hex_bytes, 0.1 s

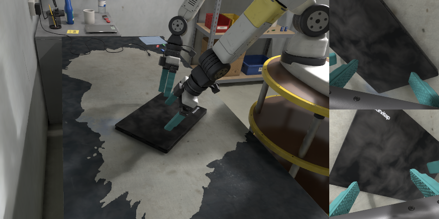R 46 538 986, -13 92 -36, 17 -34 -93, 110. L 63 537 818, -43 87 23, 1 26 -97, 110. Camera 1323, 5 54 84, 100 -9 0

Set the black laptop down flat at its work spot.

8917BB7E988379794300078B8658398678D393B000
